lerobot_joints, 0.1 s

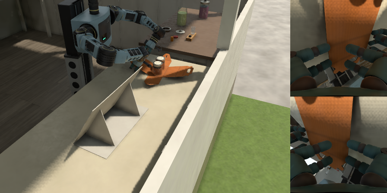R joints 91 44 -109 114 -56 48 -26, 335 -5 53, -32 61 -73, -34 -79 -51, 25, tips 19 -19 109, 19 22 111, -19 21 110, -19 -20 109. L joints 58 57 -71 110 -65 80 -39, 344 110 54, -42 -55 -72, 21 -83 52, 26, tips 19 20 109, 19 -23 111, -19 -21 110, -19 20 109. Torso joints 624. Base. Camera 780 -1515 905, -20 79 -58, 97 25 1
{"right_j1.pos": 90.6, "right_j2.pos": 43.7, "right_j3.pos": -108.8, "right_j4.pos": 114.3, "right_j5.pos": -55.7, "right_j6.pos": 48.2, "right_j7.pos": -25.9, "right_grip.pos": 23, "right_thumb_x.pos": 18.5, "right_thumb_y.pos": -19.2, "right_thumb_z.pos": 109.1, "right_index_x.pos": 18.6, "right_index_y.pos": 22.3, "right_index_z.pos": 111.3, "right_middle_x.pos": -18.6, "right_middle_y.pos": 21.2, "right_middle_z.pos": 110.2, "right_ring_x.pos": -18.6, "right_ring_y.pos": -20.0, "right_ring_z.pos": 109.1, "left_j1.pos": 58.4, "left_j2.pos": 56.6, "left_j3.pos": -70.6, "left_j4.pos": 110.3, "left_j5.pos": -65.5, "left_j6.pos": 79.5, "left_j7.pos": -39.0, "left_grip.pos": 23, "left_thumb_x.pos": 18.6, "left_thumb_y.pos": 19.6, "left_thumb_z.pos": 109.5, "left_index_x.pos": 18.6, "left_index_y.pos": -22.6, "left_index_z.pos": 111.4, "left_middle_x.pos": -18.6, "left_middle_y.pos": -21.4, "left_middle_z.pos": 110.4, "left_ring_x.pos": -18.6, "left_ring_y.pos": 19.6, "left_ring_z.pos": 108.6, "t1.pos": 624.2, "forward.pos": 0.0, "left.pos": 0.0, "turn_left.pos": 0.0}

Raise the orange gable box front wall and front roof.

{"right_j1.pos": 86.9, "right_j2.pos": 40.5, "right_j3.pos": -103.9, "right_j4.pos": 103.5, "right_j5.pos": -43.2, "right_j6.pos": 58.9, "right_j7.pos": -30.3, "right_grip.pos": 9, "right_thumb_x.pos": 18.5, "right_thumb_y.pos": -20.0, "right_thumb_z.pos": 108.4, "right_index_x.pos": 18.6, "right_index_y.pos": 16.0, "right_index_z.pos": 108.8, "right_middle_x.pos": -18.6, "right_middle_y.pos": 18.0, "right_middle_z.pos": 108.1, "right_ring_x.pos": -18.6, "right_ring_y.pos": -20.0, "right_ring_z.pos": 109.2, "left_j1.pos": 61.1, "left_j2.pos": 49.5, "left_j3.pos": -70.9, "left_j4.pos": 98.8, "left_j5.pos": -57.5, "left_j6.pos": 88.7, "left_j7.pos": -36.3, "left_grip.pos": 9, "left_thumb_x.pos": 18.5, "left_thumb_y.pos": 19.6, "left_thumb_z.pos": 109.5, "left_index_x.pos": 18.6, "left_index_y.pos": -14.6, "left_index_z.pos": 107.4, "left_middle_x.pos": -18.6, "left_middle_y.pos": -16.6, "left_middle_z.pos": 107.6, "left_ring_x.pos": -18.6, "left_ring_y.pos": 19.6, "left_ring_z.pos": 108.6, "t1.pos": 624.4, "forward.pos": 0.1, "left.pos": 0.0, "turn_left.pos": 0.0}
